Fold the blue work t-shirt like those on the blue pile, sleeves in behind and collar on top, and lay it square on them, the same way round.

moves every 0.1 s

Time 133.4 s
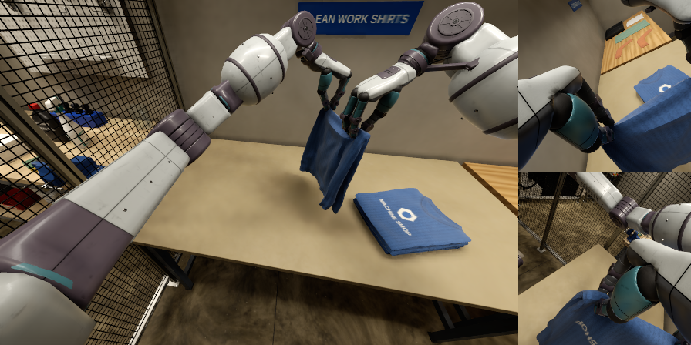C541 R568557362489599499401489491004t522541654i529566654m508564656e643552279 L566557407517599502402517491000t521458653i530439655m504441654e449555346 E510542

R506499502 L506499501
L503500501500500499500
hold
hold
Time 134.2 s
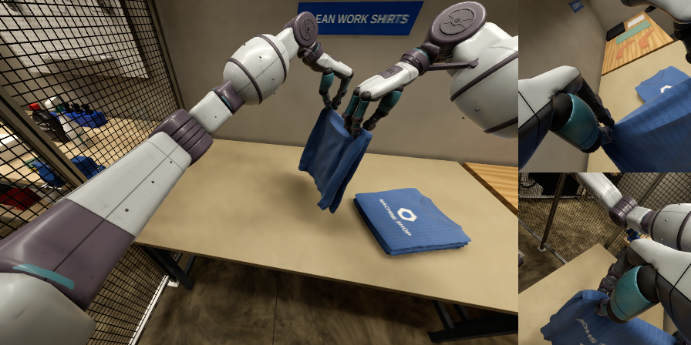C541 R569556362490599499401490491004t522541654i529566654m508564656e643552279 L567557407518598502402518491000t521458653i530439655m504441654e450555346 E510542

hold
hold
hold
hold
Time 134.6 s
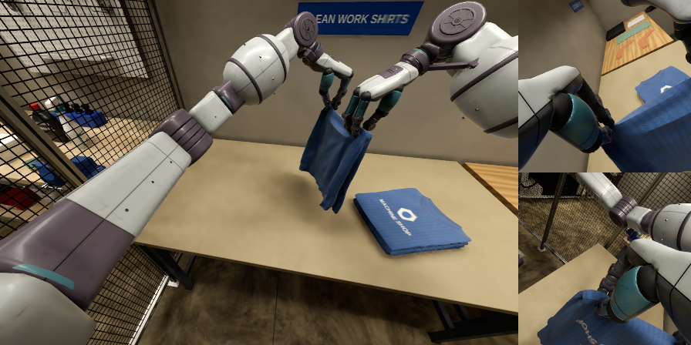C541 R569556362490599499401490491004t522541654i529566654m508564656e643552279 L567557407518598502402518491000t521458653i530439655m504441654e450555346 E510542

hold
hold
hold
hold
hold
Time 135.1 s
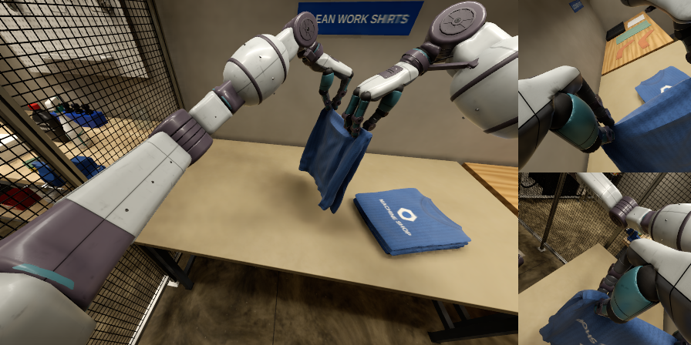C541 R569556362490599499401490491004t522541654i529566654m508564656e643552279 L567557407518598502402518491000t521458653i530439655m504441654e450555346 E510542

hold
hold
hold
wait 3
B500498500
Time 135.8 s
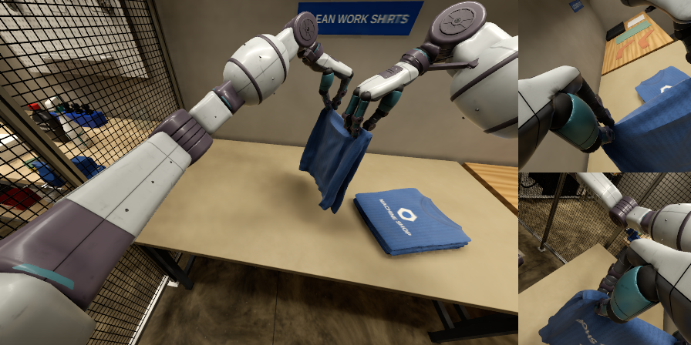C541 R569556362490599499401490491004t522541654i529566654m508564656e643552279 L567557407518598502402518491000t521458653i530439654m504441654e450555346 E510542

B500496500
B500493500
R502500499 B500491500
B500488500
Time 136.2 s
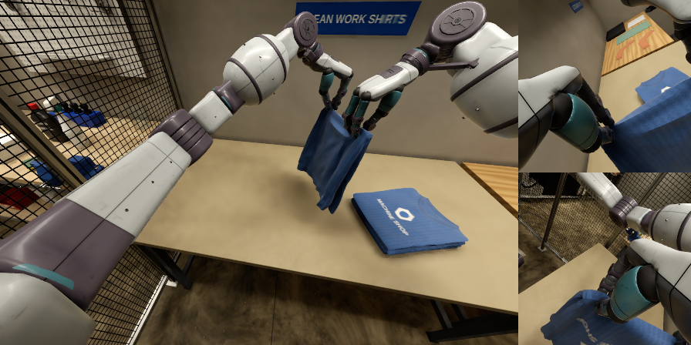C541 R569556362490599499401490491004t522541654i529566654m508564656e643552279 L567557407518598502402518491000t521458653i530439654m504441654e449555347 E510542

B500485500
B500482500
R501500500 B500480500
B500478500
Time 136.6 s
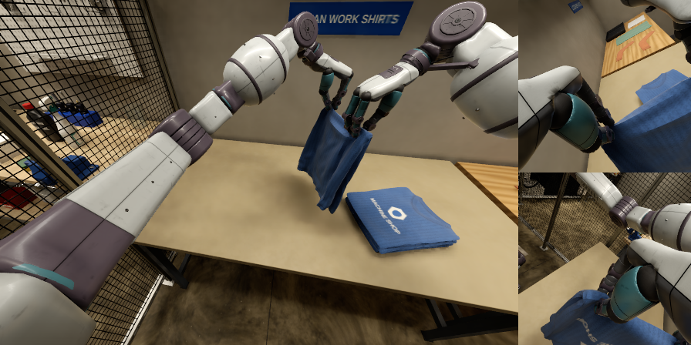C541 R569556362490599499401490491004t522541654i529566654m508564656e642552279 L567557407518598502402518491000t521458653i530439654m504441654e449555347 E510542

B500476500
B500474500
B500472501
B500470501
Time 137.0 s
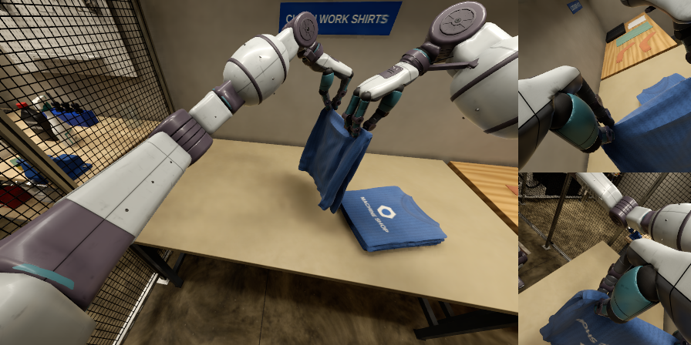C541 R569556362490599499401490491004t522541654i529566654m508564656e642552279 L567557407518598502402518491000t521458653i530439654m504441654e449555347 E510542

B500468500
B500466500
B500465500
B500463500
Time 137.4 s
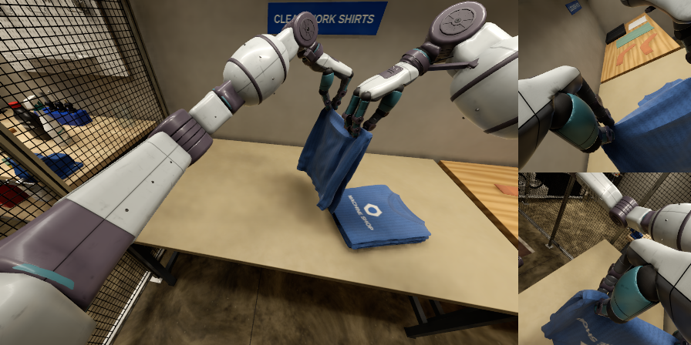C541 R569557362490599499401490491004t522541654i529566654m508564656e641552280 L567557407518598502402518491000t521458653i530439654m504441654e448555347 E510542

B500462500
B500461500
B500461500
B500460500
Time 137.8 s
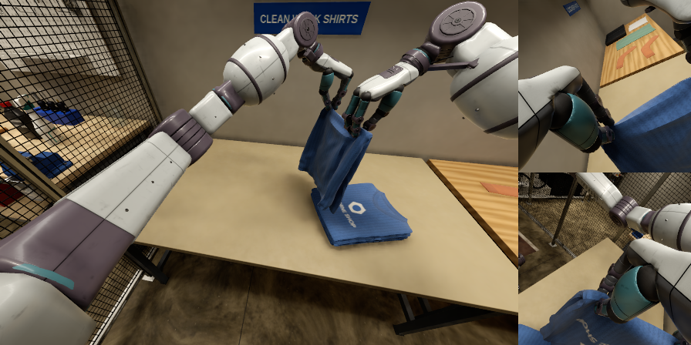C541 R569557362490599499401490491004t522541654i529566654m508564656e641552280 L567557407518598502402518491000t521458653i530439654m504441654e448555347 E510542

B500459501
B500458501
B500458500
B500459500
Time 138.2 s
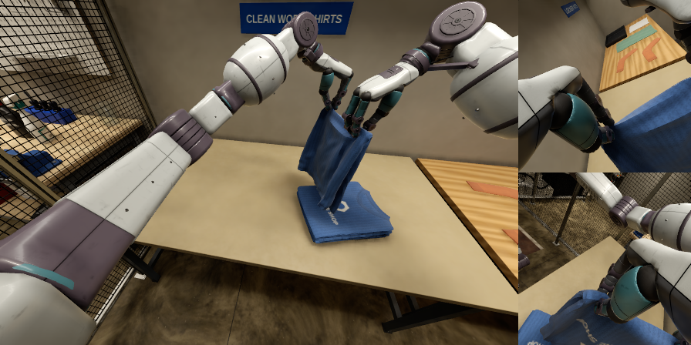C541 R569557362490599499401490491004t522541654i529566654m508564656e641552280 L567557407518598502402518491000t521458653i530439654m504441654e448555347 E510542

B500459500
B500459500
B500459500
B500460501
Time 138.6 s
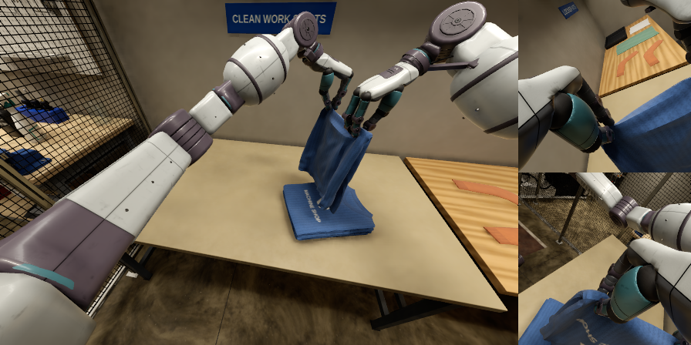C541 R569556362490599499401490491004t522541654i529566654m508564656e641552280 L567557407518598502402518491000t521458653i530439654m504441654e448555347 E510542

B500461501
B500462500
B500463500
B500465500
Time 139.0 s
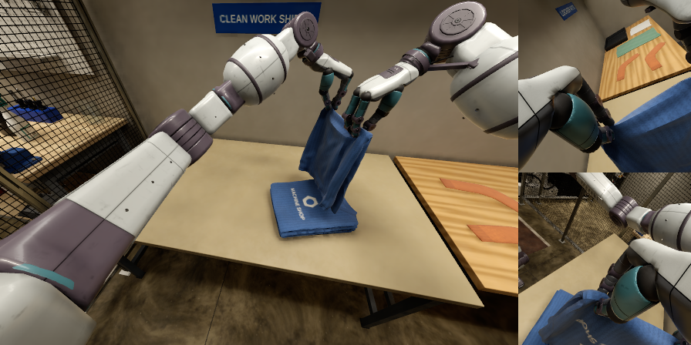C541 R569557362490599499401490491004t522541654i529566654m508564656e643552279 L567557407518598502402518491000t521458653i530439654m504441654e450555346 E510542

B500466500
B500468500
B500469500
B500471500
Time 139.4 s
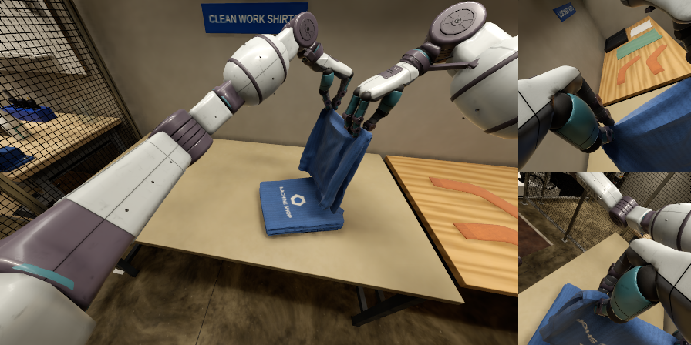C541 R569557362490599499401490491004t522541654i529566654m508564656e642552280 L567557407518598502402518491000t521458653i530439654m504441654e448555347 E510542

B500473500
B500476501
B500478500
B500480500
